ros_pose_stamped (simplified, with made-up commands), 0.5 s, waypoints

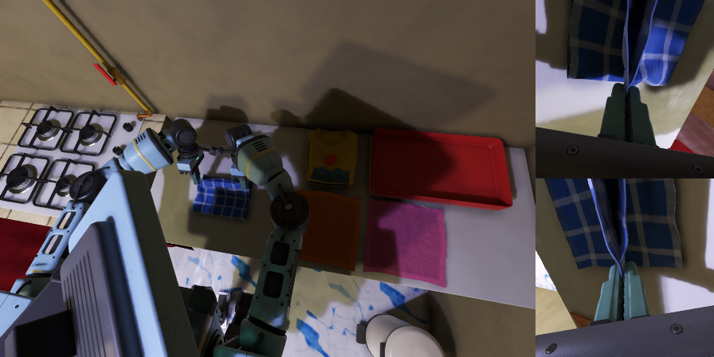R 534 -94 58, -48 -1 -88, 88 1 -48, 3. L 531 91 59, -48 0 -88, -88 -1 48, 3. Base. Camera 270 -317 898, 33 16 -93, 16 -98 -11
right_pose: {position: {x: 0.5338, y: -0.0942, z: 0.0580}, orientation: {x: -0.682, y: -0.689, z: 0.175, w: 0.171}}
right_gripper: {position: 0.0028}
left_pose: {position: {x: 0.5307, y: 0.0911, z: 0.0586}, orientation: {x: 0.688, y: -0.683, z: -0.174, w: 0.173}}
left_gripper: {position: 0.0033}
base: {forward: 0.0000, left: 0.0000, turn_left: 0.000}

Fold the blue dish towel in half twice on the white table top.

right_pose: {position: {x: 0.5395, y: -0.0940, z: 0.0518}, orientation: {x: -0.680, y: -0.686, z: 0.186, w: 0.179}}
right_gripper: {position: 0.0033}
left_pose: {position: {x: 0.5366, y: 0.0915, z: 0.0531}, orientation: {x: 0.686, y: -0.680, z: -0.185, w: 0.181}}
left_gripper: {position: 0.0035}
base: {forward: 0.0001, left: 0.0000, turn_left: 0.000}
